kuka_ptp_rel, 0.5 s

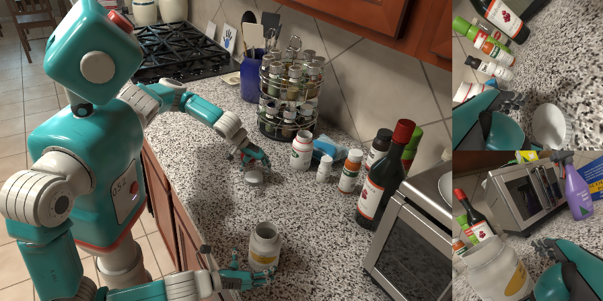R joints 5 17 -26 103 -130 18 -129, 360 3 69, 24 96 -17, 97 -25 0, 63, tips 10 -15 77, 14 77 77, 3 78 78, -8 77 76, -18 75 63. L joints -32 69 18 121 40 -54 44, 284 309 42, 0 0 -100, -98 -20 0, 63, tips 10 7 81, 14 -68 82, 3 -69 83, -8 -69 80, -18 -67 68. Torso joints 449. Camera 434 -414 674, -25 76 -61, 95 31 0

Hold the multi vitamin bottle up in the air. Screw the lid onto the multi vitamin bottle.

R: PTP_REL {A1 2.98, A2 -9.13, A3 -1.67, A4 -7.08, A5 -6.11, A6 -0.15, A7 -0.80}
R: SET_thumb({thumb_x -0.2, thumb_y -2.1, thumb_z -0.9})
R: SET_index({index_x -0.1, index_y -0.5, index_z 0.9})
R: SET_middle({middle_x 0.0, middle_y -2.3, middle_z 1.2})
L: PTP_REL {A1 5.29, A2 -1.69, A3 -9.45, A4 -4.06, A5 -4.79, A6 3.76, A7 1.18}
L: SET_little({little_x 0.0, little_y -0.7, little_z 0.7})
